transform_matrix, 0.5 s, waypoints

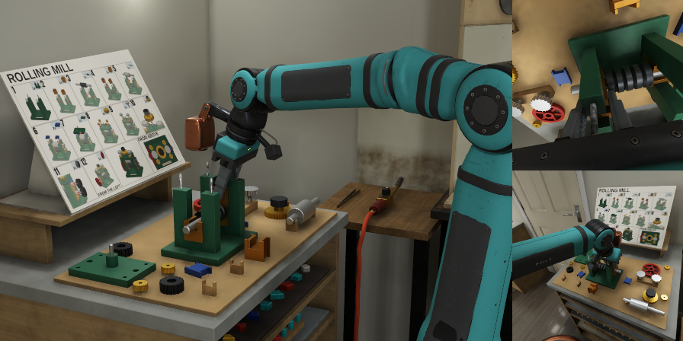R 523 -235 117, 34 -4 -94, 11 99 0, 31. Camera -54 1172 576, 33 -91 -27, -94 -34 0
matrix: -0.934 0.108 0.341 0.523 0.101 0.994 -0.039 -0.235 -0.343 -0.002 -0.939 0.117; gripper: 0.031

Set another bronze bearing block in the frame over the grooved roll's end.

matrix: -0.933 0.109 0.342 0.523 0.101 0.994 -0.040 -0.235 -0.344 -0.002 -0.939 0.116; gripper: 0.046
